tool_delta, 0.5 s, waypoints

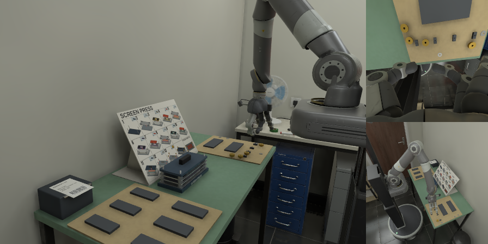R 359 358 1217, 0 100 0, 64 0 77, 33, tips 0 -34 159, 30 125 157, 0 22 160, -30 125 157. Base. Camera 481, 0 24 97, 100 -2 0

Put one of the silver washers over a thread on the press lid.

R485557550499499513488t500511499i500500500m500499500r500500500 B500500500
